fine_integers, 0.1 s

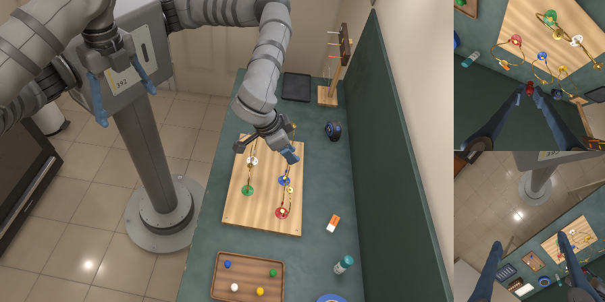R 306 -149 411, 0 0 -100, 0 100 0, 124. L 626 105 233, 31 39 -87, -79 61 -1, 18. Camera 795 -373 863, -39 47 -79, 76 64 0
30576,-14896,41069,-23,-31408,-47,12400,62628,10534,23305,-11698,23824,3015,1779

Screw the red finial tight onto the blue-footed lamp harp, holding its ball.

30574,-14896,41071,-23,-31407,-28,12400,61441,14770,22804,-13470,23017,3612,0
